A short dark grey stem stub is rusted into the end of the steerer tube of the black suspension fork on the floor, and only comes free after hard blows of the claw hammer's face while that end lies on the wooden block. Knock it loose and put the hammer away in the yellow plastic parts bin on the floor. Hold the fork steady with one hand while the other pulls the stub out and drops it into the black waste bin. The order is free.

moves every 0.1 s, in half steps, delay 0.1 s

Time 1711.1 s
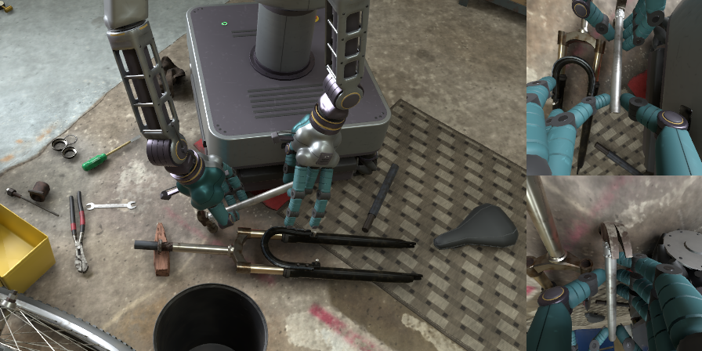C550 R500826495544588520479488597016t500470731i537514734m500514735r463514734e443649522 L542805501475597495479500598015t500525731i537376732m500481734r463376732e551610506

R486460492498498516500 L494492498500500500500
R479454489498496521500 L490494498
R475452488500494522500 L484494496500498500500
R470452483500494522500 L477492493500496500500
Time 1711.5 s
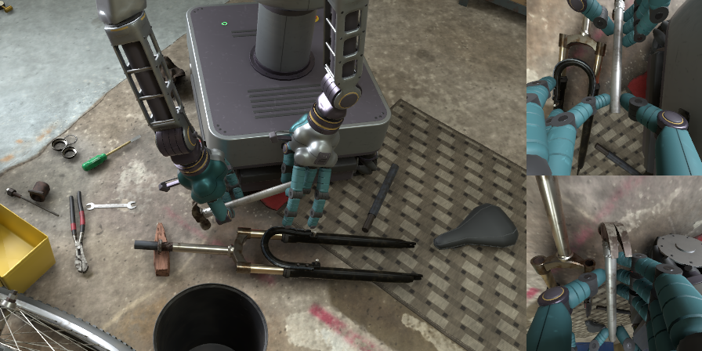C550 R497820493533593517480489597016t500470731i537514734m500514735r463514734e440637511 L540804501475597495479500598015t500525731i537376732m500481734r463376732e551609505

R466446477502492522500 L472492489500496500500
R464450472502490522500 L469492487498494499500
R462458467503488519500 L464494487498494499500
R463470470505488515500e538478470 L461494489500494500500
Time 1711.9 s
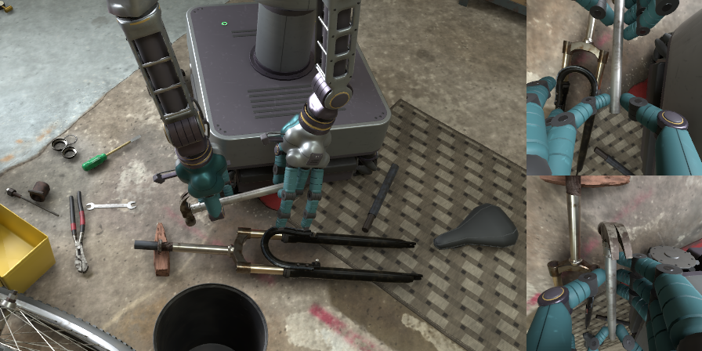C550 R490812488518597517477488597016t500470731i537514734m500514735r463514734e450621493 L534803498475597494475500597015t500525731i537376732m500481734r463376732e548608506

R461478469504488510500e521492485 L460494486500494500500
R463482470505490509500 L463494485500494500500
R462486471505490504500 L462496487497494501500e494504504
R465490470504490502500 L465496486497494501500e491506505
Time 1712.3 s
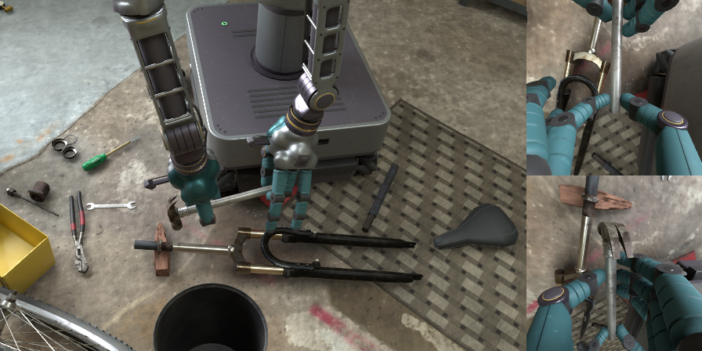C550 R482809483510597521471482594016t500470731i537514734m500514735r463514734e455617489 L526802495476597493471499596015t500525731i537376732m500481734r463376732e545607506

R463492470504490502500 L462498487497494501500e491506507
R465494470504490502500 L462498487500494500500e491506507
R468494472504492502500 L464498487500494500500e491508507
R471498475502492501500 L469498487e493508506
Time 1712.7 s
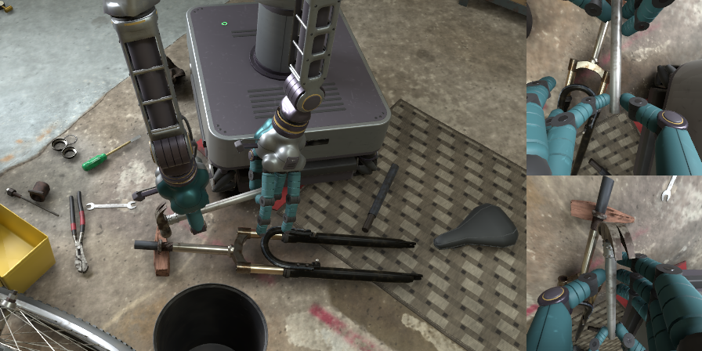C550 R475809477508596525465479591016t500470731i537515734m500514735r463514734e452620492 L518802492476597492466499594015t500525731i537376732m500481734r463376732e543607507

R477502478503492499500 L475500492498498499500e498510504
R483504484503494497500 L481498492497498501500
R489504491503496497500 L488498497
R493500495503498499500 L494496498t500484494m500527488
